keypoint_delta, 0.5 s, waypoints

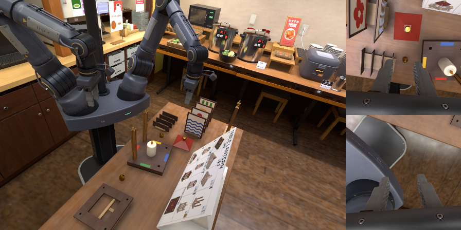R -280 460 650, 1 100 0, -6 0 -100, 42. L 132 486 763, -1 100 0, -35 -1 -94, 31. Base. Camera 772, 7 61 79, 99 -11 0

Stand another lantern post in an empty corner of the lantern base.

R500500500 L685500553499500501506500497 B500500500
